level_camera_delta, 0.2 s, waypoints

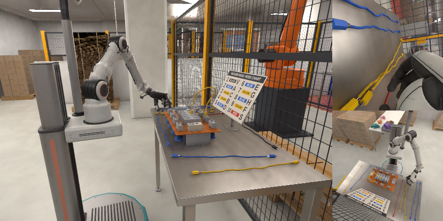R -9 450 1532, 35 76 -54, 88 -6 47, 16, tips 25 40 155, 25 93 156, 9 61 105, -14 57 94, -30 56 84. Base. Camera 1368, 0 28 96, 100 1 0

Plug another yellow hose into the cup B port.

R502500502515483500501t500499500i500500500m500500500r500500500l500500500
